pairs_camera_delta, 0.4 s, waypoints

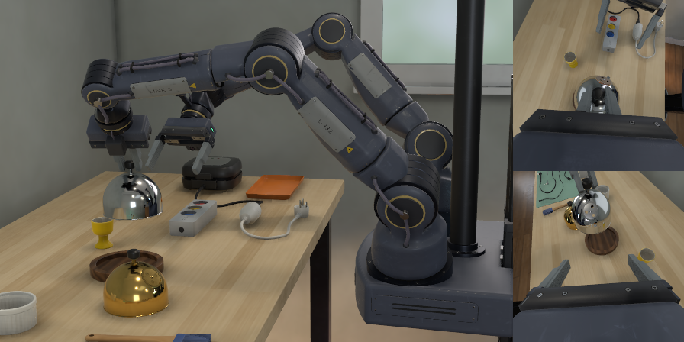R -182 -11 1794, -31 80 -52, -89 -6 45, 110. L -251 -14 1628, 9 63 77, 99 0 -12, 21. Camera 575, -2 -97 -22

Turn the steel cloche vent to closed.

R: position x=-43 y=+65 z=-34 rotation rx=+5.0 ry=-6.5 rz=-2.3 | L: position x=-18 y=+69 z=+23 rotation rx=-0.1 ry=-3.9 rz=-0.8 grip=-21
